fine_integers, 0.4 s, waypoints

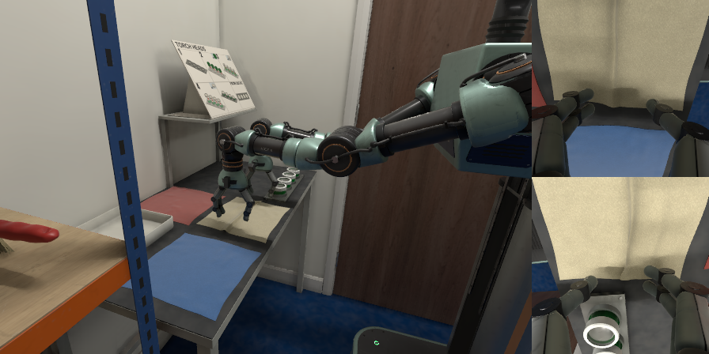R 637 -123 801, 0 1 -100, 100 -6 0, 62, tips 0 -40 145, 12 39 147, -12 39 147. L 656 75 803, 0 0 -100, -100 6 0, 70, tips 0 44 145, 12 -43 147, -12 -43 147. Base. Camera 323 802 1216, 28 -90 -34, -95 -31 3
63745,-12261,80115,-22859,-21478,-33,6171,0,-3986,14537,1152,3917,14696,-1152,3872,14684,65648,7501,80343,21563,-22830,7,6955,0,4376,14526,1151,-4294,14673,-1152,-4284,14680,0,0,0

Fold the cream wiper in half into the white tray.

63573,-12366,76758,-22870,-21687,-73,6184,0,-3992,14532,1152,3846,14688,-1151,3843,14672,65693,7668,76860,21603,-22878,136,6950,0,4383,14521,1151,-4301,14666,-1151,-4260,14672,-5,2,0
